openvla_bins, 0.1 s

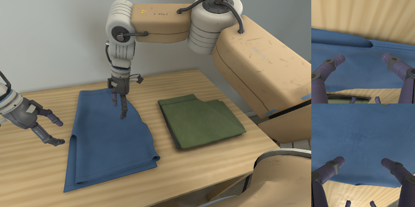R -146 23 500, -22 79 57, 52 59 -62, 64, tips 0 -41 146, 0 40 147. L -319 94 423, 22 61 76, -52 -59 62, 64, tips 0 41 146, 0 -40 146. Base. Head -31 43. Camera 1246, 0 -73 -69

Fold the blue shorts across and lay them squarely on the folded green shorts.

128 128 128 128 128 128 130 128 128 128 128 128 128 128 128 128 128 128 128 131 128 128 128 128 128 128 130 142 117 128 128
